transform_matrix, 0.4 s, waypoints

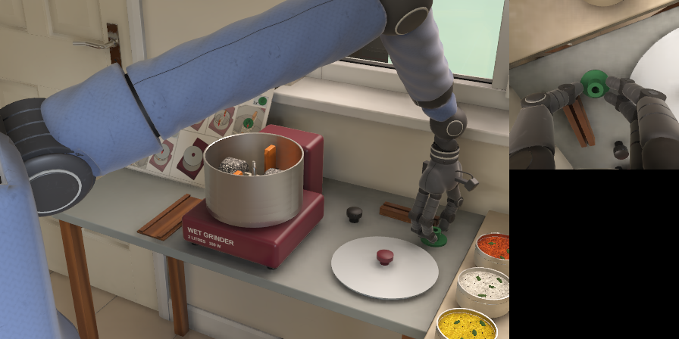R 195 -1086 33, -1 0 -100, -22 97 0, 38, tips 0 -31 176, 15 29 178, -15 30 178. Base. Camera -814 -158 867, 81 -38 -46, -43 -90 -2
matrix: -0.975 -0.224 -0.010 0.195 -0.224 0.975 -0.001 -1.086 0.010 0.001 -1.000 0.033; gripper: 0.038; thumb: 0.000 -0.031 0.176; index: 0.015 0.029 0.178; middle: -0.015 0.030 0.178
base: 0.000 0.000 0.000

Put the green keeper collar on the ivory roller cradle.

matrix: -0.974 -0.224 -0.009 0.196 -0.224 0.975 -0.002 -1.086 0.009 0.000 -1.000 0.033; gripper: 0.022; thumb: 0.000 -0.024 0.174; index: 0.015 0.025 0.177; middle: -0.015 0.024 0.177
